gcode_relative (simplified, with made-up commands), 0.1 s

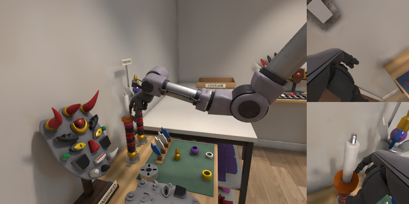R 642 -338 219, 24 30 -92, 68 -73 -6, 37, tips 16 11 124, 24 80 126, 5 45 63, -12 43 56, -28 40 51. L 593 425 283, 0 0 -100, -100 0 0, 96, tips 15 12 123, 26 -105 124, 5 -106 125, -16 -106 122, -40 -102 103. Base. Camera 307 264 500, 35 -89 -30, -94 -34 -6

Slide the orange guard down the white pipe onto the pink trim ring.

T1 G91 G1 X-21.0 Y-5.3 Z-6.0 A0.0 B0.0 C0.0 S43.7
T1 M100 (thumb) -0.1 -3.2 0.0
T1 M100 (index) 1.0 4.0 0.1
T1 M100 (middle) 0.0 -1.0 4.1
T1 M100 (ring) -0.1 -2.1 4.0
T1 M100 (little) -0.2 -1.1 3.1
